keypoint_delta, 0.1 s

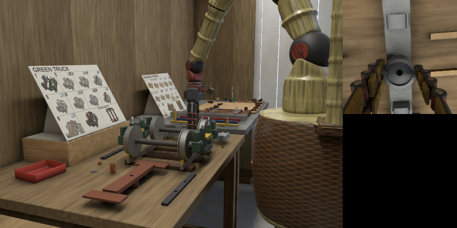R 105 293 1480, 0 100 0, 40 0 92, 49. Base. Camera 364, 0 16 99, 100 1 0

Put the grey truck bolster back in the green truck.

R501488500503501511494500491 B500500500
